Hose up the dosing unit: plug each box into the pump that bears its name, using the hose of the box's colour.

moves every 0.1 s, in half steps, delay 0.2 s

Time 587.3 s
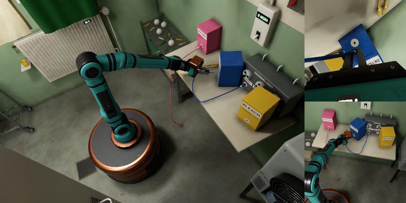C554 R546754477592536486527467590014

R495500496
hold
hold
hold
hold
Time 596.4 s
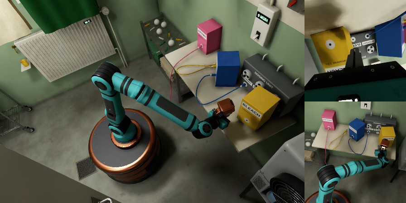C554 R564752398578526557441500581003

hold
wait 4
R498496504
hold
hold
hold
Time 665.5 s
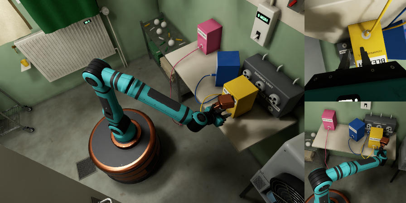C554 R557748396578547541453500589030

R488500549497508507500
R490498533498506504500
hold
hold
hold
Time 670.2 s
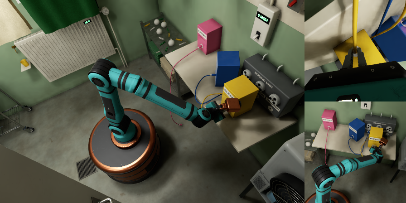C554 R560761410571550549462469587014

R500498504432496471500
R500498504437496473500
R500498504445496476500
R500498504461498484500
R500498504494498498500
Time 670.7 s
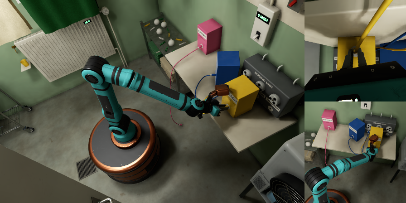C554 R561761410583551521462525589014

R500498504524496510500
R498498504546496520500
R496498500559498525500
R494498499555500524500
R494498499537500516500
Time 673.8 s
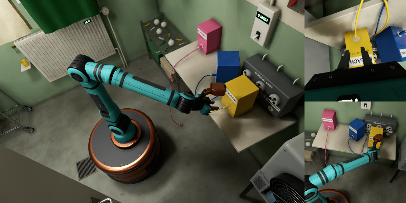C554 R542741402572564526466501594033

B486500501
B471500500
R493492501500500500500 B457500500
B448500500
B444500500
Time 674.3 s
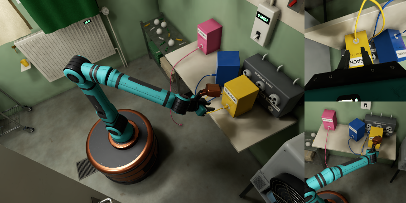C554 R534741401572564526466501594033

B447500500
R500500500 B455500500
B468500500
B484500500
hold
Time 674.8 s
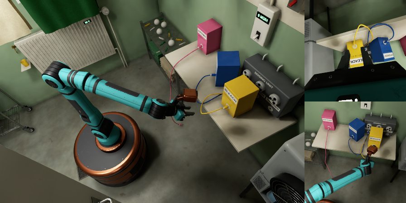C554 R507740397572564526466500594033

hold
hold
hold
hold
hold
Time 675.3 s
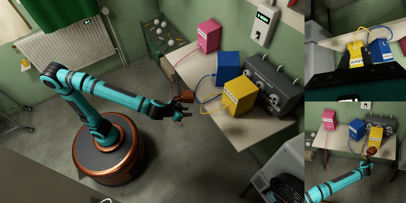C554 R506741397572565526466500594033

R495520507503502503500
R492544514506504507500
R489570521509506510500
R487584525510506513503
R485602530512508514500
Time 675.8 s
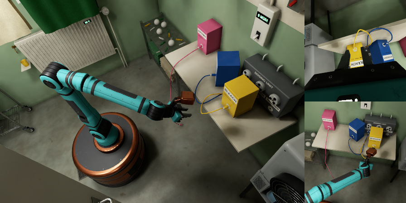C554 R505745398571566526467497594033

R483614534513510516500
R480622537514510517500
R480626537516510520503
R480626537516510520500
R482626538516510520500
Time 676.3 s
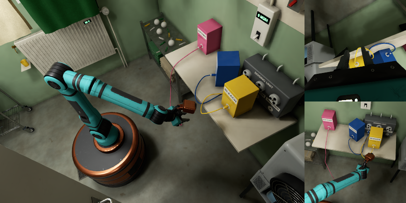C554 R502769405565571528475485596039

R481626535514510519500
R480626537514510519500
R480624537514510517500
R482624538516510518504
R482626538516510520500
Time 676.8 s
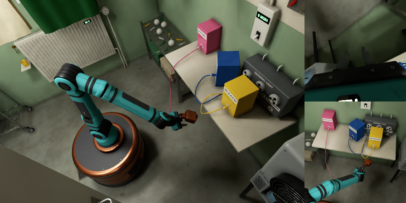C554 R498798413556576532485471595039

R484624539514510519500
R485626541514510519500
R487624540514510517500
R490624544514510517500
R492622544514510517500
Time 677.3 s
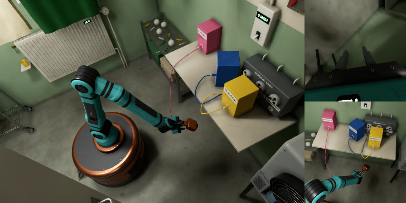C554 R495826421548580537498459591043

R496622546513510516500
R497622547513510516500
R499622549513508516500
R497620549514508517500
R497620549514508517500
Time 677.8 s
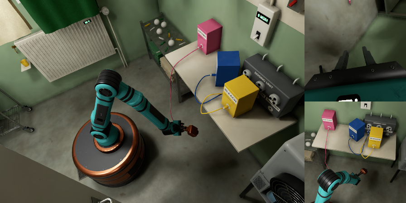C554 R494854431541581542511450586043

R499620548513510516500
R499622548513510516500
R499622549513510516500
R499620549513510514500
R500618550513510514500
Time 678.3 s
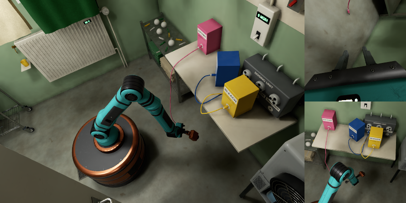C554 R494881442533581548523444579043

R502618551513508514500
R506618553512508514500
R507618555510508513500
R510616559510508513500
R512614559511506511500
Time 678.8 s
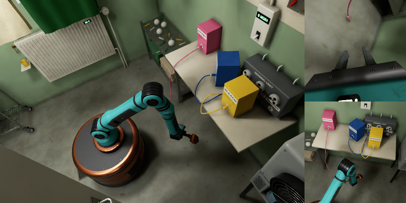C554 R495908453527580554535440572043

R513614560511506511500
R513612560511506511500
R513612560509508510500
R512608557509508510500
R514602554507506509500
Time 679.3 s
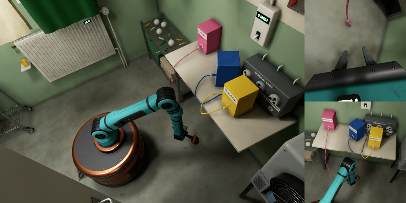C554 R497934466522578559544438565043

R512590549507506509500
R511578541508506508500
R507562534507504505500
R506548527505504504500
R504532517
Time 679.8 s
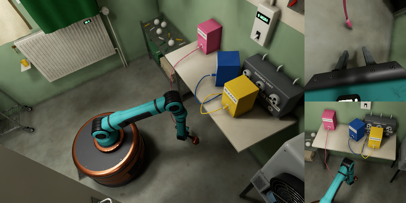C554 R500955477519576562552438559043

R502518510
hold
R501500503500500500500
hold
hold
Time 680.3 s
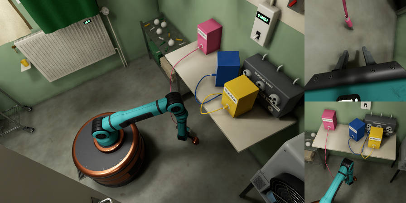C554 R501961480519575563554438558043

hold
hold
hold
R501498498
R502498496
R502498496
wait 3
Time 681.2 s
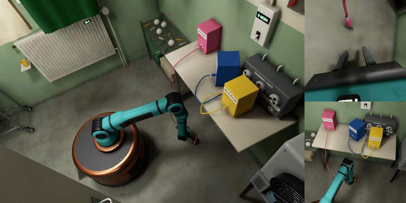C554 R501961480519575563554438558043

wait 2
R482504523497502492500
R463510547494506482500
R448516565491508476500
R449516563491508475497
R453516558493506480500
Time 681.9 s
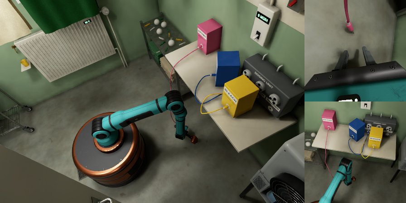C554 R497962485524575561551436558043

R458516552496506485495
R468514545
R474512537
R485506524
R493502510
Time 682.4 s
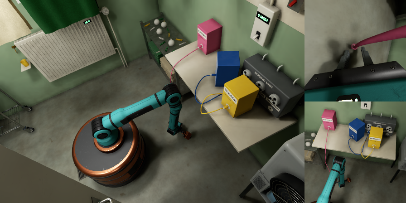C554 R488966497536574556546433559035

hold
R500498500500500500465
hold
hold
hold
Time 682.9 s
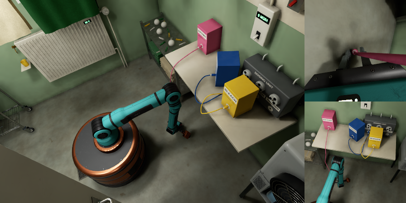C554 R487967499536574556546433559018

hold
hold
hold
R499478487496498494500
R497458471493496491500
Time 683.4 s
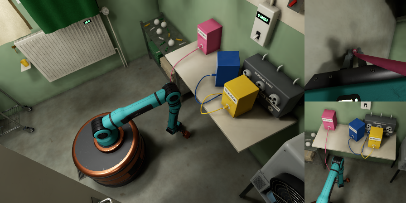C554 R487967499536574556546433559014

R498434454488494486500
R499420441486492483500
R501406431483490480500
R502396425483490478500
R507390423483492478500
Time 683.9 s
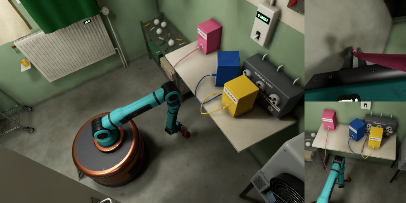C554 R487956490541575552537434565014

R511386422485496478500
R520384424487500479500
R523384425490502478500
R525384426490502478500
R523384425490502478500
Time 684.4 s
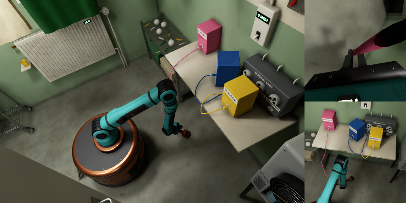C554 R489932473551573545524437574014

R523382425490502478500
R525382426490502478500
R525382426490504478500
R525384426492504479500
R525382426492504479500
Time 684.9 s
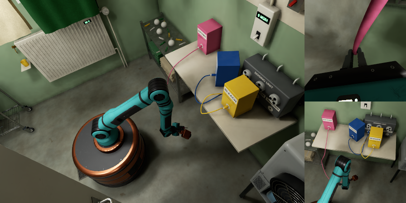C554 R494906457563567539515440579014

R523382425491502481500
R525382426491502481500
R525384426492502483500
R525386426493500486500
R527386427494498489500
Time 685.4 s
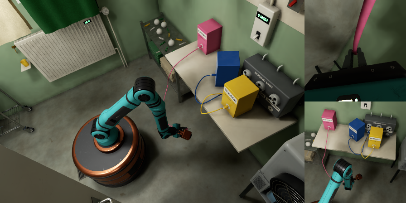C554 R500881441573559534508444582014

R528386425494498489500
R528386425496500490500
R528386425495500491500
R528386425495498491500
R528384425495498491500
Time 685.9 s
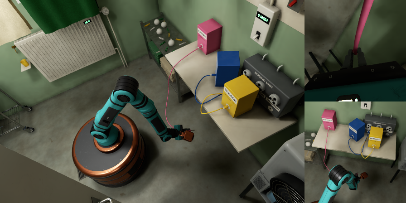C554 R506856424578554532502447585014

R528384425495498491500
R527386427495500491500
R527386427495498491500
R527386427495498491500
R528384425495498491500
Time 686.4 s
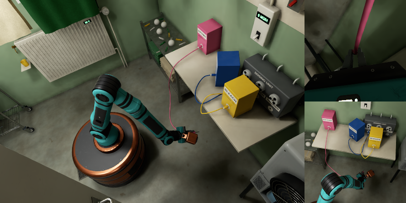C554 R512832408581550531498450587014

R529384427497498492500
R531384433497496492500
R537382440498494495500
R540382443499492497500
R542380448498492499500
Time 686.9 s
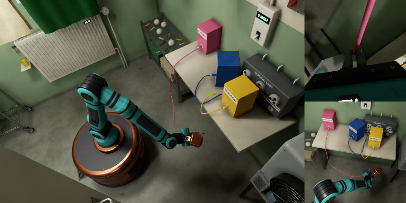C554 R519807392582547532493452588014

R544382449498492499500
R544380449500492500500
R544380449501490498500
R543380451501490498500
R547382455501490498500
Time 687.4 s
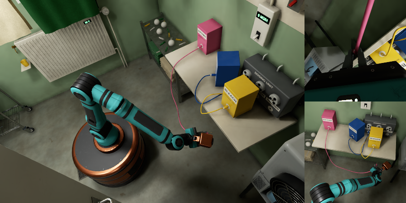C554 R529782380580547537487453587014

R554390464500488500500
R562400472500488500500
R565414484498486499500
R564426493499488497500
R557440498501488498500
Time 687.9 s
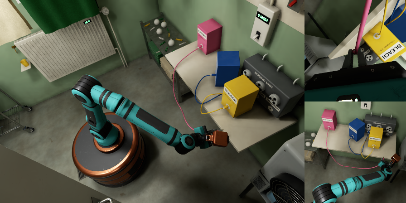C554 R541758371576547544479453586014

R546450500501490498500
R529466499
hold
hold
hold
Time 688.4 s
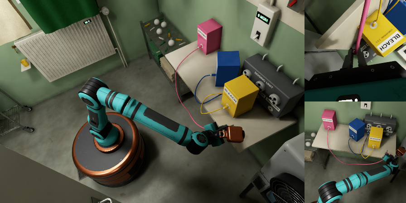C554 R552748370573547550473453584014

hold
hold
hold
R497498503
hold
R497496503
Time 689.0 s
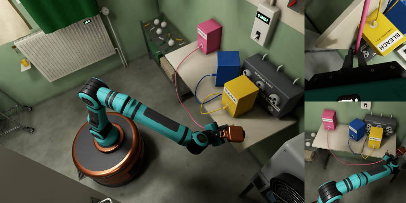C554 R552747370573546550473453584014

hold
hold
R519498510501498498500
R542498520
R566502528501496498500
R579502534502496496500
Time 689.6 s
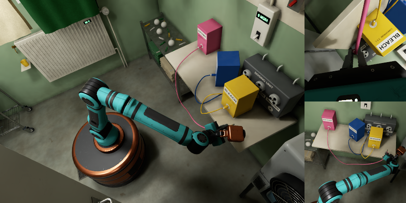C554 R553747371573546550472453584014

R594500540502494494500
R605502545502494494500
R609508551
R608510553502496496500
R602512552
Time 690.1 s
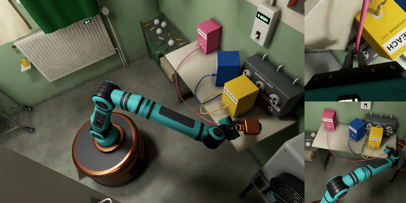C554 R573749379572544553468453582014

R593512548501496498500
R581512543
R570508539
R556506532501498498500
R540502524
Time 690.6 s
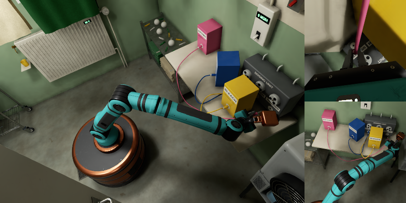C554 R594752390571543556465453581014

R526502515
R513498510
R507498505
hold
hold
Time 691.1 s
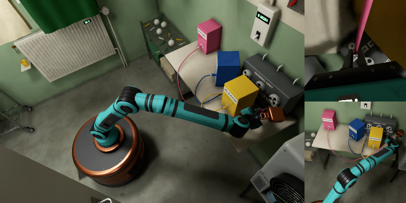C554 R602753394571543556464453581014

hold
hold
R505514504
R513530505
R520538509498500499500
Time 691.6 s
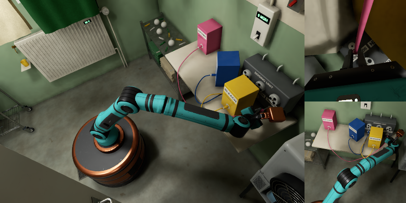C554 R602754394571543556464453581014

R521532507
R520520509
R520512509
R519504510
R517498512
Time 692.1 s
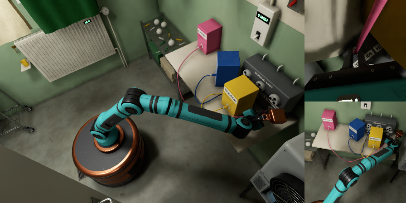C554 R607761395571543556464453581014

R517496512
R517498512502500501500
R518496510509500504500
R514496508517500507500
R512496507522500509500
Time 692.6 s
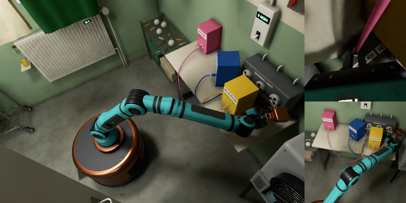C554 R611761397571543556464453581014

R516496509522502509500
R518496508508504501500
R520496509492504494500
R518496508481502490500
R519496510475502487500
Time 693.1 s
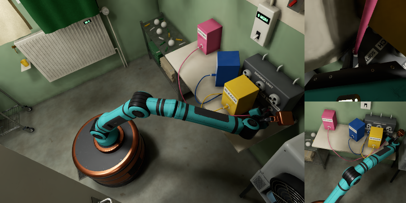C554 R613761398568540562467442574014

R521498511476502485500
R524498510475502483500
R526498511475502483500
R528498512478504484500
R529498513493504491500
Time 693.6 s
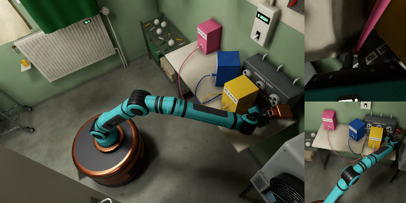C554 R614761398570546554463459583014

R525498513509504499500
R523498512522502505500
R521498511524502506500
R512498507518504503500
R504498502
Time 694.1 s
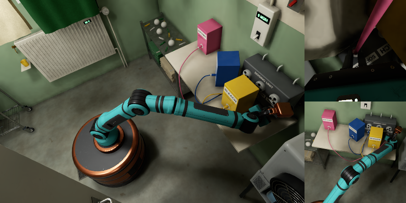C554 R616761399570546555463458583014

R501498503
hold
hold
hold
R503496503501500498519
hold
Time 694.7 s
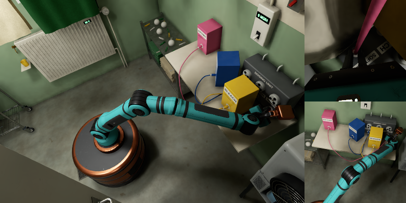C554 R616761399570544556464453581014

hold
R497496501
R489486495
R478472486
R466452477498500499500
